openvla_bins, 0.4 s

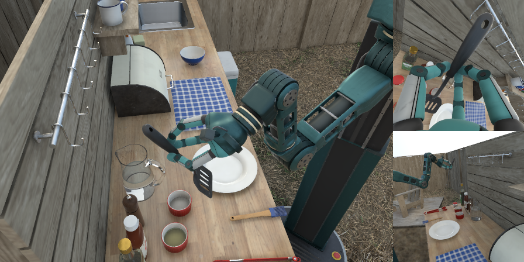R -48 30 655, -88 22 43, 3 -86 51, 9, tips 0 -27 152, 6 4 152, -5 3 151. Camera 996, -1 -71 -70

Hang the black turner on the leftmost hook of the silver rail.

85 116 107 60 176 131 35 129 128 128 128 128 128 128 127 128
